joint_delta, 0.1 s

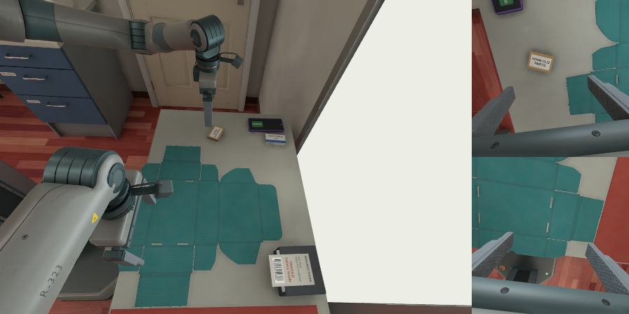R joints 96 37 -102 123 89 -80 85, 496 -146 194, 0 0 -100, 0 -100 0, 128. L joints 57 37 -45 98 65 -115 45, 626 279 173, 0 0 -100, 0 -100 0, 128. Torso joints 782. Base. Camera 667 -285 713, 7 55 -83, 100 -2 8

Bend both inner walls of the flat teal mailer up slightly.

R500500501501501499501500 L538510480502538494518500 T473
